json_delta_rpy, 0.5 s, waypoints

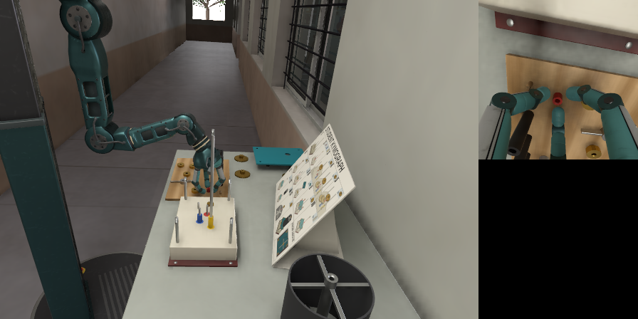R 369 -166 27, 6 2 -100, -67 74 -3, 26, tips 0 -21 152, 18 11 152, -18 11 152. Base. Camera -30 -979 586, 48 76 -44, 86 -51 6

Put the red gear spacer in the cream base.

{"arm": {"position": {"x": 0.0, "y": -0.1, "z": -1.7}, "rotation": {"roll": 0.0, "pitch": -0.1, "yaw": 0.0}, "grip": 0.11, "thumb": {"thumb_x": 0.0, "thumb_y": 5.0, "thumb_z": 0.0}, "index": {"index_x": -4.4, "index_y": -2.2, "index_z": -0.4}, "middle": {"middle_x": 4.0, "middle_y": -2.0, "middle_z": 0.0}}, "base": {"forward": -0.1, "left": 0.0, "turn_left": 0.0}}
